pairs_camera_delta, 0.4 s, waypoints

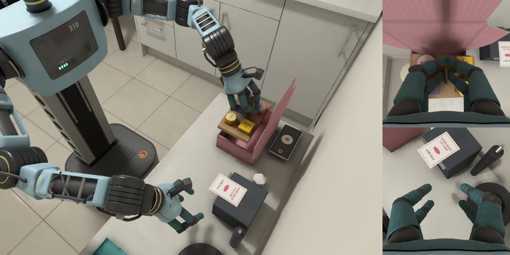R -5 205 664, 56 34 76, 34 74 -58, 52, tips 19 -34 131, 19 34 131, -19 34 131, -19 -34 131. L 176 -55 768, 48 75 45, -58 66 -48, 0, tips 19 7 130, 19 -6 130, -19 -9 131, -19 8 131. Base. Camera 755, -2 -60 -80

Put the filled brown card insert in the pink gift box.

R: position x=+0 y=+1 z=+0 rotation rx=-0.2 ry=+0.1 rz=+0.1 grip=+1 thumb thumb_x=+0 thumb_y=+0 thumb_z=+0 index index_x=+0 index_y=+0 index_z=+0 middle middle_x=+0 middle_y=+0 middle_z=+0 ring ring_x=+0 ring_y=+1 ring_z=+0 | L: position x=+28 y=+1 z=+28 rotation rx=-0.2 ry=-0.1 rz=-0.3 thumb thumb_x=+0 thumb_y=-2 thumb_z=-1 index index_x=+0 index_y=+3 index_z=-1 middle middle_x=+0 middle_y=+4 middle_z=-2 ring ring_x=+0 ring_y=-5 ring_z=-2 | base forward=+0 left=+0 turn_left=+0.0
